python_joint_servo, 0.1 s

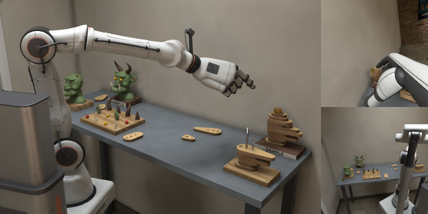R joints 58 -14 116 2 19 53, 434 -489 1135, 78 -18 -60, -22 -98 0, 99, tips 22 -15 175, 21 148 176, 9 62 105, -14 57 94, -30 55 85. Torso joints 384. Base. Camera -864 -646 1513, 89 30 -35, 31 -95 -1
arm.servo_j([1.018, -0.238, 2.027, 0.034, 0.326, 0.931])
arm.gripper.move(0.099)
arm.move_thumb(0.022, -0.015, 0.175)
arm.move_index(0.021, 0.148, 0.176)
arm.move_middle(0.009, 0.062, 0.105)
arm.move_ring(-0.014, 0.057, 0.094)
arm.move_little(-0.030, 0.055, 0.085)
torso.move(0.384)
base.move(0.000, 0.000, 0.000)

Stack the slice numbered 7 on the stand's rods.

arm.servo_j([0.892, -0.228, 2.055, -0.228, 0.274, 1.255])
arm.move_little(-0.030, 0.055, 0.084)
